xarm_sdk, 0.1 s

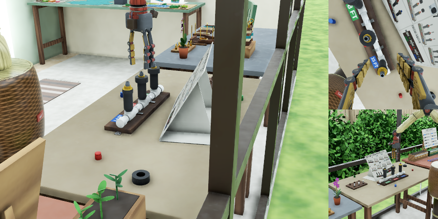R 582 79 236, 0 1 -100, 83 -55 0, 67. Base. Camera 797 -1336 633, -8 92 -38, 100 9 -1
arm.set_servo_cartesian([581.7, 79.0, 235.6, -180.0, -0.3, 56.4])
arm.set_gripper_position(434)
base.move(0.0, 0.0, 0.0)

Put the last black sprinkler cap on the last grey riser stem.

arm.set_servo_cartesian([589.0, 24.8, 227.7, -180.3, 0.0, 66.4])
